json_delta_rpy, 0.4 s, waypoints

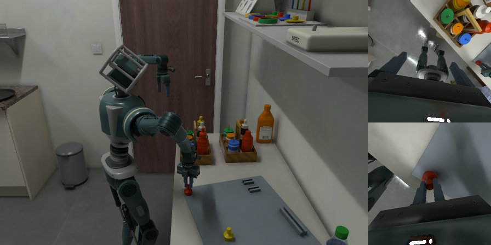R 216 -397 61, 0 -1 -100, 55 -84 0, 18. L 334 114 407, 0 0 -100, 0 -100 0, 110. Base. Camera -416 -1477 982, 45 80 -41, 87 -50 -1

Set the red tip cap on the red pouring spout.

{"right": {"position": {"x": 0.0, "y": 0.0, "z": -0.1}, "grip": 0.25}, "base": {"forward": 0.0, "left": 0.1, "turn_left": 0.0}}
